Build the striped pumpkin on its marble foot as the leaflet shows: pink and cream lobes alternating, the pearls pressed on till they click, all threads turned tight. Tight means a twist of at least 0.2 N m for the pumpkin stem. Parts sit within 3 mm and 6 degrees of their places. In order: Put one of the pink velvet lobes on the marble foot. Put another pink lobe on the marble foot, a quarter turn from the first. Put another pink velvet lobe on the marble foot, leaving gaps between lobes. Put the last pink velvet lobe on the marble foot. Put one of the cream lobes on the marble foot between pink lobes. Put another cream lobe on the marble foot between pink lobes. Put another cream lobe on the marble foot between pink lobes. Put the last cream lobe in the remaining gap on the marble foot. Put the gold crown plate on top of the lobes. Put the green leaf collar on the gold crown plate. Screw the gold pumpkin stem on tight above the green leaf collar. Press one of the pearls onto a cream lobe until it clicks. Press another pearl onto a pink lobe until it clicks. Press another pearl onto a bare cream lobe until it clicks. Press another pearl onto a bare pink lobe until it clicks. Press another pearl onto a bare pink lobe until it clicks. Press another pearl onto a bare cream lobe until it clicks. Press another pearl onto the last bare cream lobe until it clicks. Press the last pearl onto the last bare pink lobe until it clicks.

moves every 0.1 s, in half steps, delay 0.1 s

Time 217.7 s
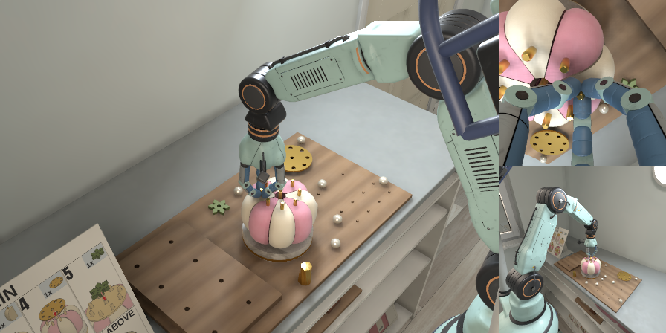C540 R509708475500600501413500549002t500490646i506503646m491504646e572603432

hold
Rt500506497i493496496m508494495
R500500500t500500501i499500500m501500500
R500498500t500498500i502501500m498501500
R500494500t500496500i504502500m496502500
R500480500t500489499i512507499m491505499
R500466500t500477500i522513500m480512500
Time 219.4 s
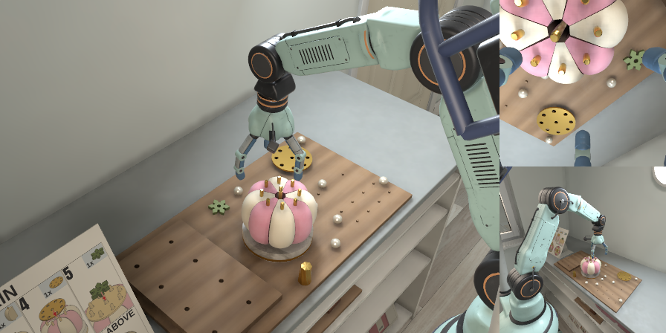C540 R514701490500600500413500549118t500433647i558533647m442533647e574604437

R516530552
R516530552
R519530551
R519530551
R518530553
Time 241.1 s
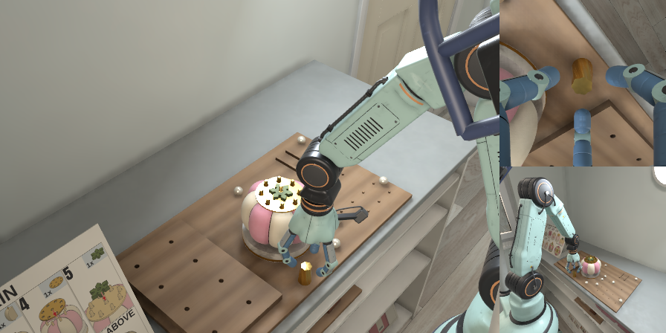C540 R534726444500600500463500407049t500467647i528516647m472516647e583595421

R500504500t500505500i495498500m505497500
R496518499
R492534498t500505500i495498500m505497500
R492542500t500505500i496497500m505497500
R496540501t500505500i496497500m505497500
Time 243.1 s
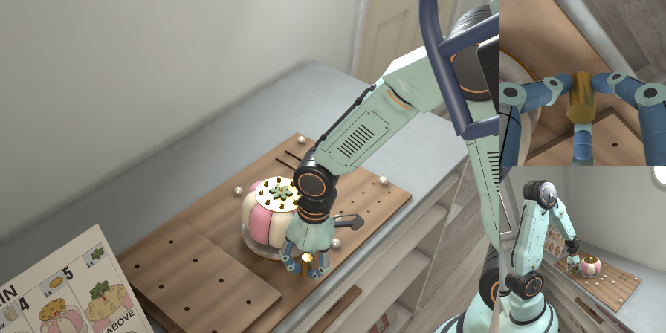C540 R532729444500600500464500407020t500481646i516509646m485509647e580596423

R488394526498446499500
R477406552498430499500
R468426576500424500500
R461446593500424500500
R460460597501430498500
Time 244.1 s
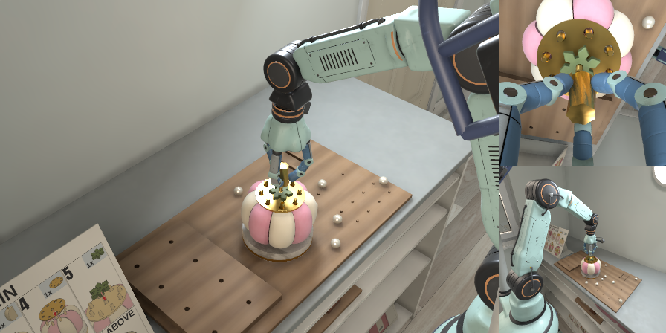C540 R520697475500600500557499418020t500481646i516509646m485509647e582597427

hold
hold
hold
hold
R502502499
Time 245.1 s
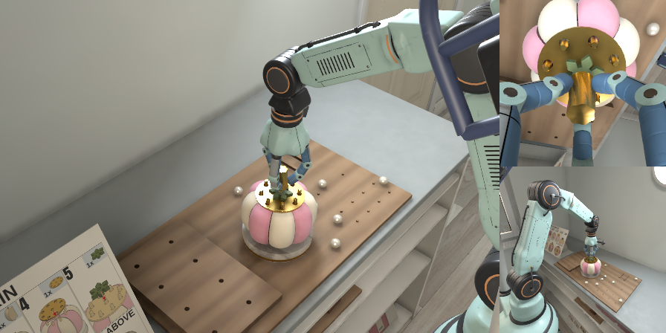C540 R520701476500600500558500419020t500481646i516509646m485508647e581597428

R500510500
R500508500
hold
hold
R500500500500548500500
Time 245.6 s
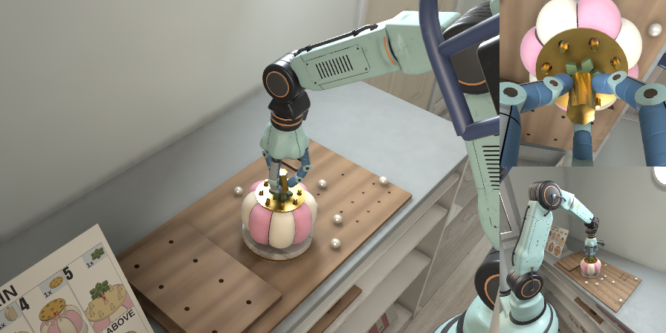C540 R520702475500600500558500419020t500481646i515509646m485508647e580598429

R500500500498598499500
R500500500498618499500
R502500501500618500500
R502500501500616500500
R502500501501618498500
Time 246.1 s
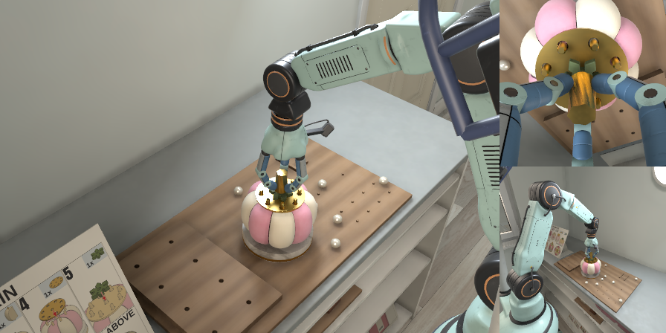C540 R520702475500600500471500404020t500481646i515509646m485508647e580598429

R502500501499618498500
R502500501498618499500
R502500501500618500500
R502498501501618498500i483490489
R502500501498618499500
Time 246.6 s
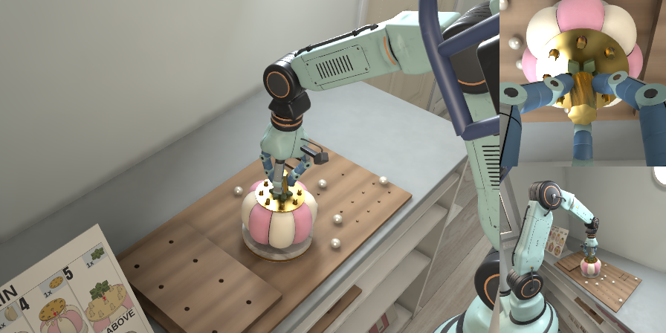C540 R520702475500600500402500482020t500482646i516510646m485509647e580598429

R502500499498620499500
R502498499500620500500
R501500498501618498500
R501500498498618499500
R501498498498618499500
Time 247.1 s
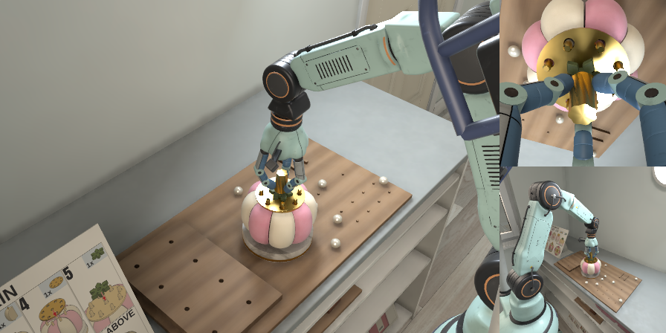C540 R520703476500600500441500581020t500482646i516509646m485509647e580598429

R501498498500618500500
R501500498500618500500
R501500498500618500500
R501498498500618500500i481491490m518485488
R501498498500618500500
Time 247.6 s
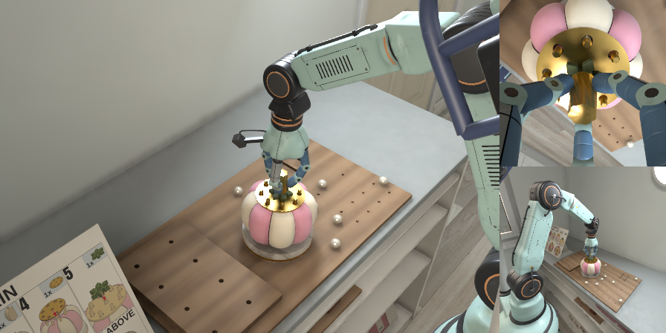C540 R520703476500600500545500589020t500482646i516509646m486509647e580598429

R501500498498620499500
R501500498498618499500
R501498498501616498500
R501500498501616498500
R501500498500612500500
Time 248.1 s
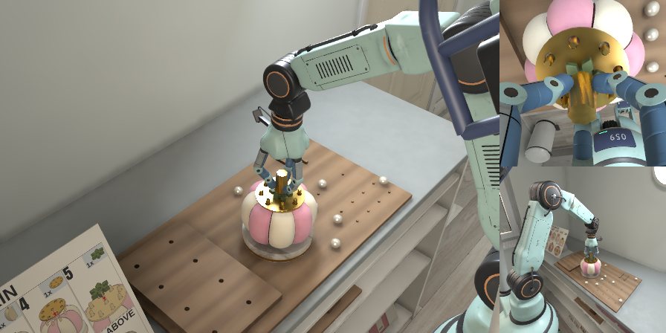C540 R520703475500600500600500500020t500482646i516509646m485509647e580598429

R501498498500570500500
R501498498500524500500
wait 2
Rt500511495i486494493m515490491
R500496500t500504499i495498498m505496498
R500496500501490498500t500499500i501500500m499500500
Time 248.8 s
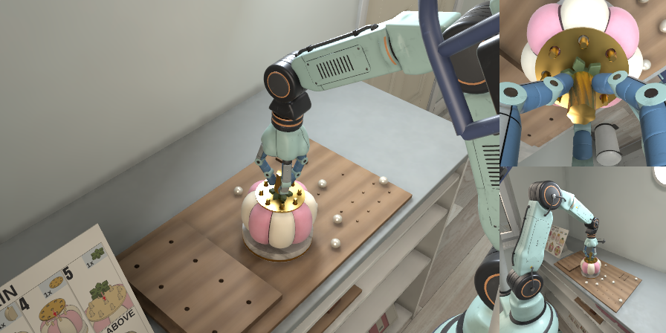C540 R520703475500600500591500458020t500481646i516509646m485508647e580598429

R501498498501474498500t500497500i503502500m497501500
R501498498500438500500t500496499i503502499m497502499
R500498500500402500500
R500500500500386500500t500499500i501501500m496503500
R500502500500384500500i501500501m497502500
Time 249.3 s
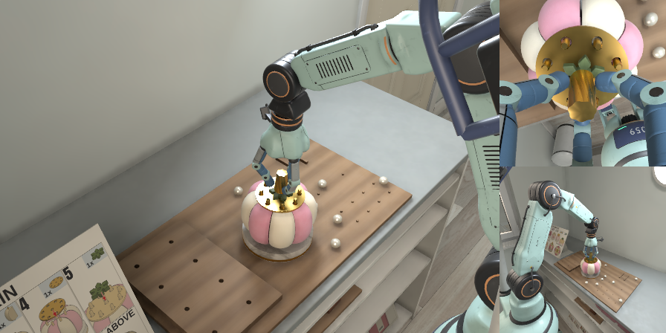C540 R520702475500600500599500512029t500476646i519511646m482510647e580598429

R500502500499382502500i501500501m498501500
R500500500499384502500
R500500500500384500500
R500500500500384500500
R500500500500382500500
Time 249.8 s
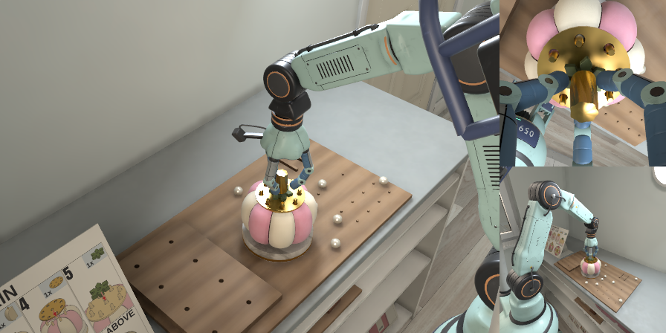C540 R520702475500600500534500594031t500477647i520511647m479512647e580598429

R500500500500384500500
R500500500500382500500
R500500500498384499500
R500500500498382499500
R500500500500382500500
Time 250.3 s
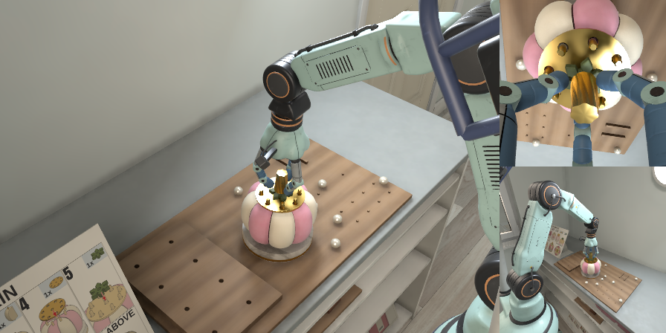C540 R520702475500600500441500581031t500477647i520511647m479512647e580598429

R500500500499384502500
R500500500499384502500
R500502500500384500500
R500500500500382500500
R500500500500384500500
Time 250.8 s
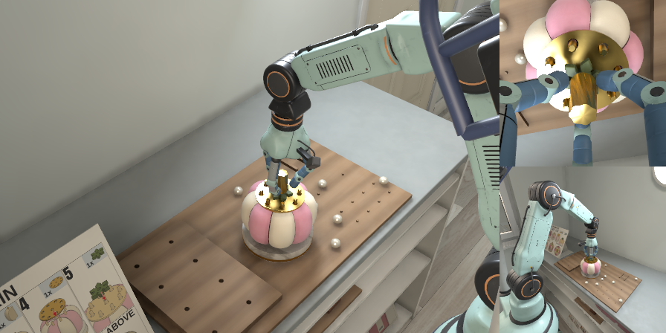C540 R520702475500600500401500483031t500477647i520511647m479512647e580598429

R500500500500384500500
R500500500500384500500
R500500500499384502500
R500500500499384502500
R500500500500384500500
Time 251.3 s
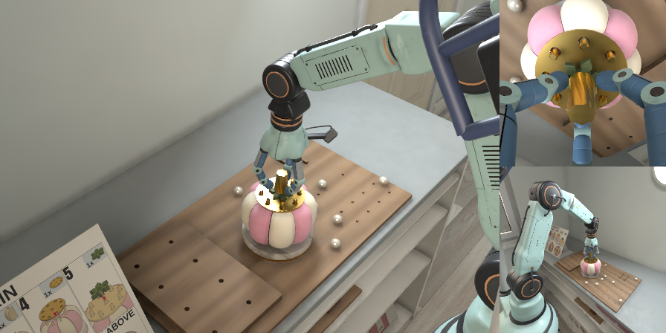C540 R520702475500600500470500405031t500477647i520511647m479512647e580598429

R500500500500382500500
R500500500499392502500
R500500500499434502500
R500500500500476500500
hold
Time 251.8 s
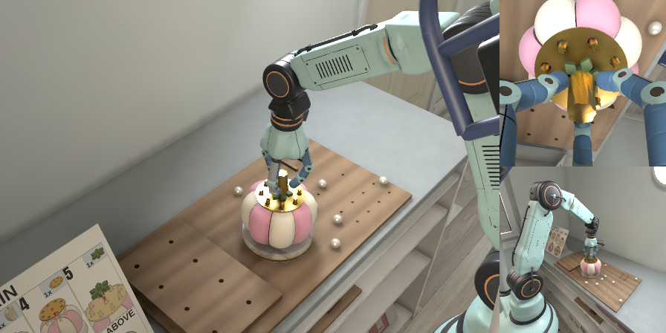C540 R520702475500600499559499420031t500477647i520511647m479512647e580598429

hold
Rt500505500i496498500m505498500
hold
Rt500505500i495498500m505498500
Rt500499500i495498500m505497500
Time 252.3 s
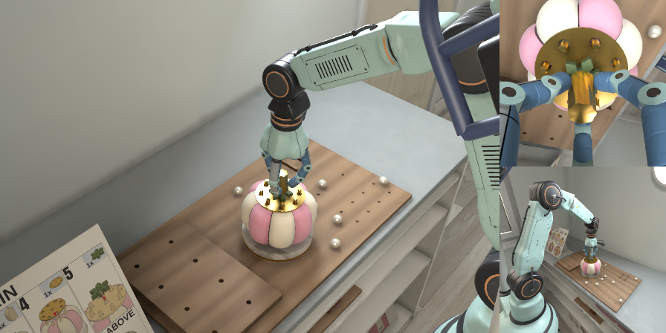C540 R520702475500600500561499421025t500479647i517510647m483510647e580598429

R500500500i498499500m500499500
Rt500507497i493496496m507495496
Rt500514495i486492492m514492492
Rt500513495
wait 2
R500500500500508500500
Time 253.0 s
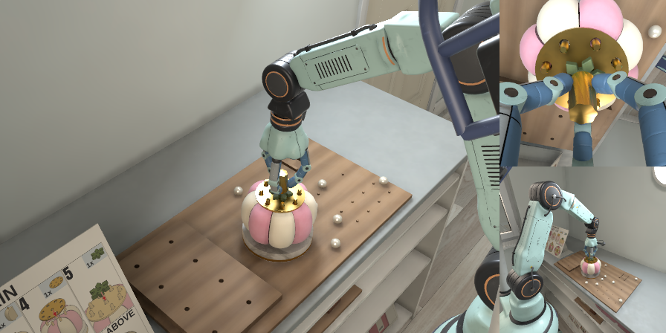C540 R520703475500600500561499421021t500481647i515509646m484509646e580598429

R500500500502548501500
R500500500502594501500
R500500500500614500500t500511495i486492492m514492492
R500500500500618500500t500513494i484491491m516491491
R500500500500618500500t500515493i482490489m518490489
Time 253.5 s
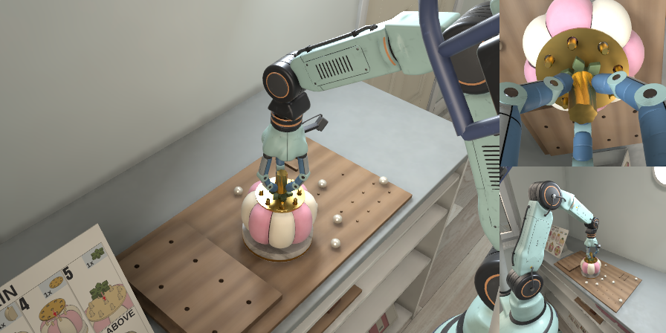C540 R520703475500600500497500400021t500481646i515509646m484509646e580598429

R500500500500620500500i481489489m519490489
R502500501500618500500
R501500498500618500500
R501500498498620499500
R501500498498618499500
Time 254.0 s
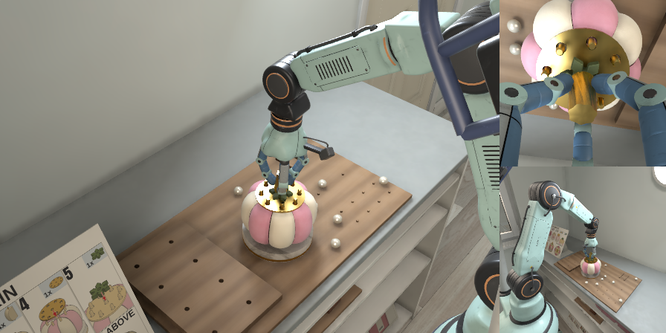C540 R520703476500600500405500470020t500482646i515509646m485509646e580598429

R501500498500618500500
R501500498500620500500
R501500498500620500500
R501500498500620500500
R501500498500618500500
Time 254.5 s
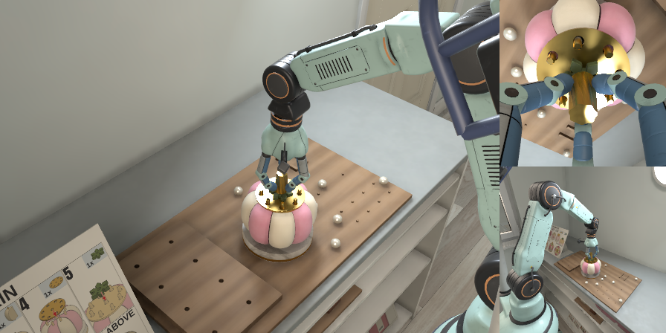C540 R520703476500600500423500564020t500482646i515509646m485509646e580598429

R501500498500618500500
R500500500500618500500
R500500500500618500500i482490490
R500500500500618500500
R500500500500618500500
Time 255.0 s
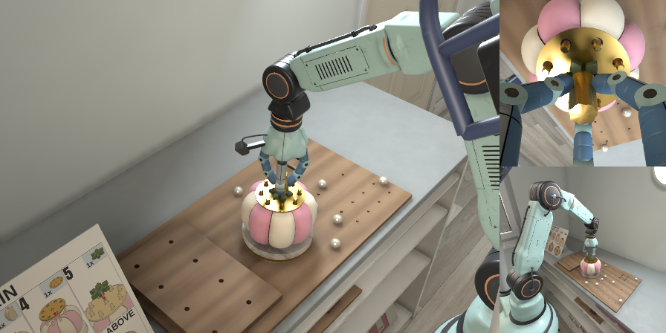C540 R520703475500600500523500597020t500482646i515509646m485509646e580598429

R500500500500620500500
R500500500500620500500
R500500500500620500500
R500500500500618500500i481490489m519491490
R500500500500618500500
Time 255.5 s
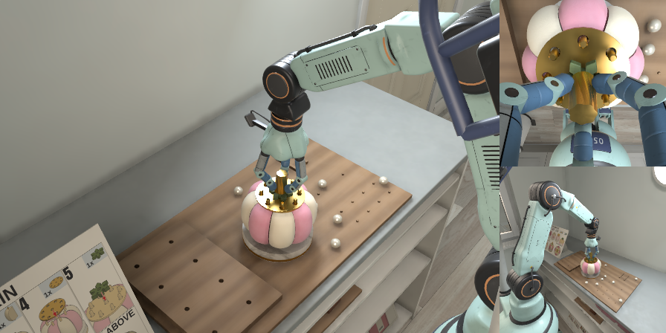C540 R520703475500600500598500522020t500482646i515509646m485509646e580598429

R500500500500612500500
R500500500500568500500
R500500500500526500500
Rt500513494i484492491m516492492
Rt500510495i487494493m513494493
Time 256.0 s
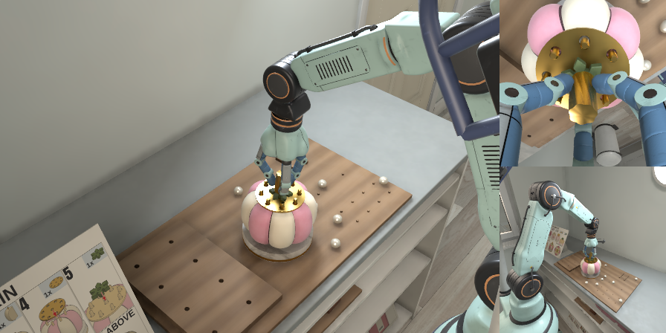C540 R520703475500600500591500458020t500482646i515509646m485510646e580598429

Rt500508496i490495495m510496495
R500498500t500503499i496498499m504498499
R502496501500498500500t500499500i501500500m499500500
R502498501500490500500t500497500i502501500m497501500
R500498500500474500500t500496499i503502499m497502499
R500498500500438500500
R500500500500404500500t500499500i502501500
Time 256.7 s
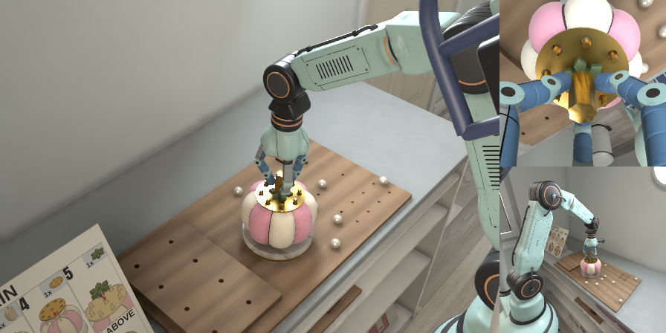C540 R520703475500600500594500467026t500479646i518511646m482511646e580598429

R500502500500388500500
R500500500500384500500t500500501i501500501m499500501
R500500500500384500500
R500500500500384500500t500499500i501500500
R500500500500382500500
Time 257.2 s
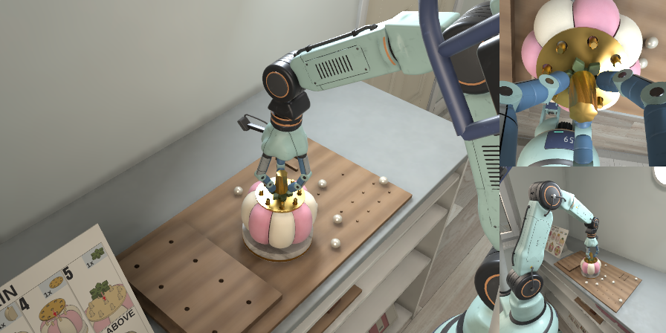C540 R520703475500600500579500562030t500477647i520512647m480512647e580598429

R500500500500382500500
R500500500500384500500
R500500500500384500500
R500500500500384500500
R500500500498382499500
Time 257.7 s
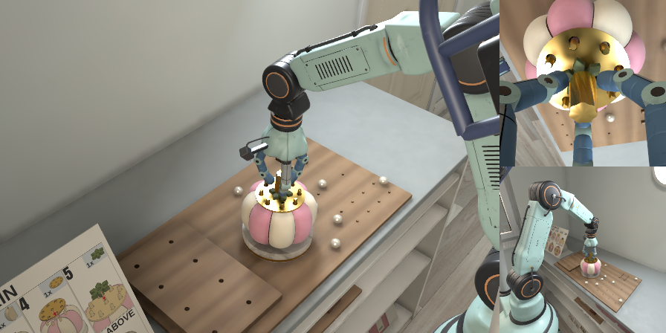C540 R520703475500600501481499598031t500476646i520512647m480512647e580598429

R500502500498384499500
R500502500500384500500
R500500500500384500500
R500500500500382500500
R500500500500382500500
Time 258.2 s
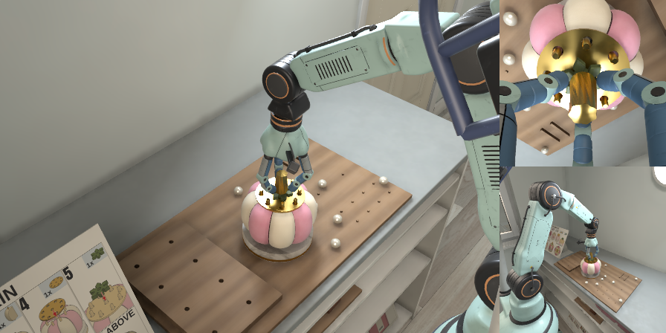C540 R520703475500600500404500527031t500476646i520512647m480512647e580598429

R500500500500382500500
R500500500500382500500
R500500500500382500500
R500500500500384500500
R500500500500386500500
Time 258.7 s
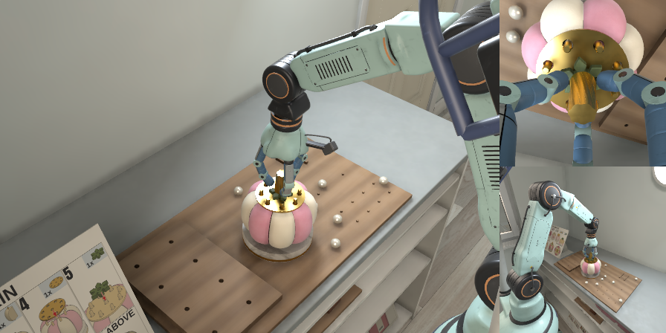C540 R520703475500600500433500426031t500476646i520512647m480512647e580598429

R500500500500384500500
R500500500500382500500
R500500500500384500500
R500500500500392500500
R500500500500432500500
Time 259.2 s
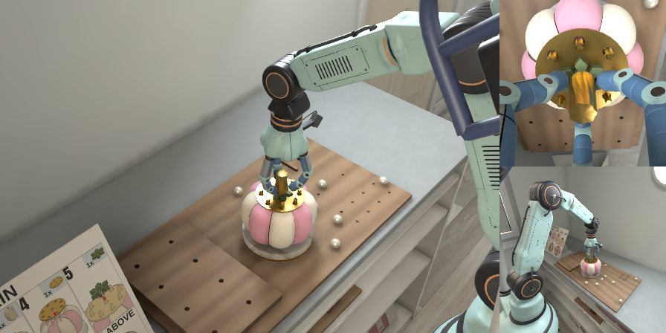C540 R520703475500600500534500406031t500476646i520512647m480512647e580598429

R500500500500476500500
hold
hold
Rt500505500i496498500m505497500
hold
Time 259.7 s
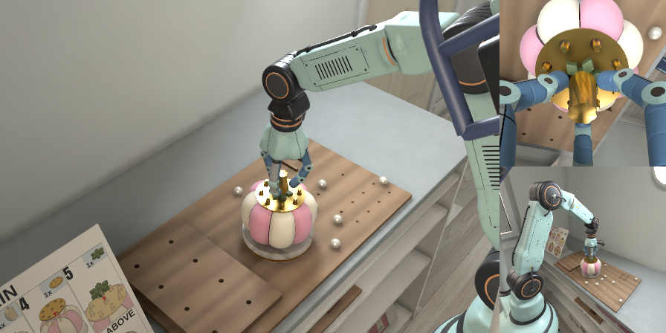C540 R520703475500600500561500421031t500476646i520512647m480512647e580598429

Ri496498500m505497500
Rt500505500i496497500
Rt500501500i499499500m502498499
Rt500506497i492495496m509494495
Rt500511494i486492492m516490491
Rm515491492
R500500500i488493493
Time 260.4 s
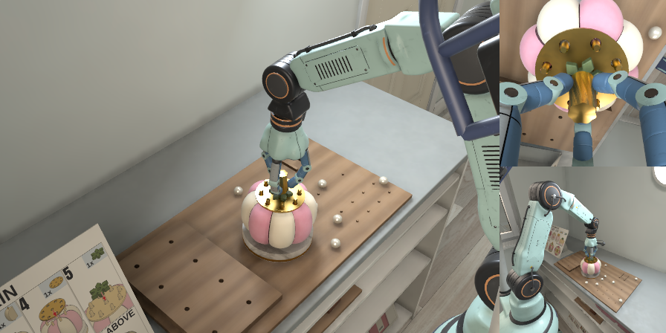C540 R520703475500600500561500421021t500481646i516509646m484509647e580598429

hold
R500500500500508500500
R500500500500550500500
R500500500499594502500
R500500500500614500500i487493493m514490492
R500500500498618499500t500512495i485492492m516489491
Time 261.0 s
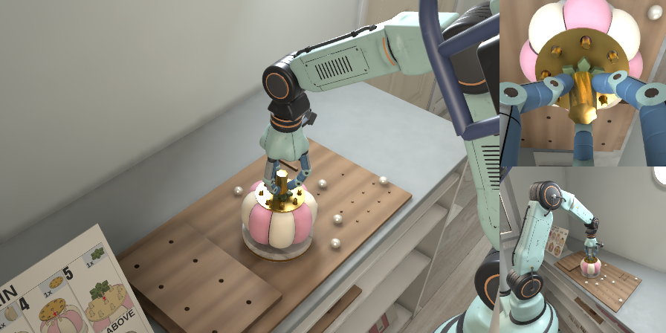C540 R520703475500600500529500404020t500482646i516509646m485510647e580598429

R500500500500618500500t500514494i483491491m517488490
R502500501500618500500t500514493i482490490m518488489
R502500499498618499500m518487489
R502500499498620499500t500514493
R500500500501620498500
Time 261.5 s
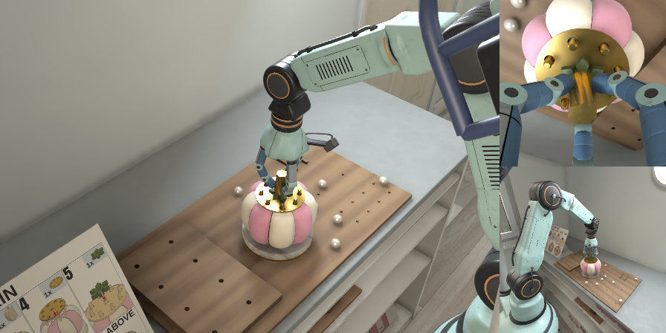C540 R520703475499600500427500431020t500482646i515509646m485509647e580598429

R501498498501618498500
R502498499498618499500
R502500499498620499500
R501500498500620500500
R501500498500618500500
